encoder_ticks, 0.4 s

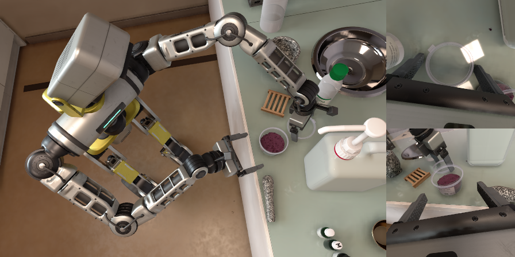R joints 55 2 -67 89 -146 42 20, 487 215 71, 46 80 -39, 87 -50 0, 109. L joints -62 141 24 64 -46 49 4, 575 420 14, 23 1 -97, 5 -100 0, 110. Torso joints 331. Camera 586 -52 968, -32 22 -92, 77 62 -12
2677,2072,1283,3060,384,2525,2281,109,1342,3649,2317,2780,1525,2609,2093,110,331

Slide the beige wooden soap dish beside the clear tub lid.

2677,2073,1283,3061,383,2525,2281,109,1369,3647,2313,2787,1525,2628,2094,110,331
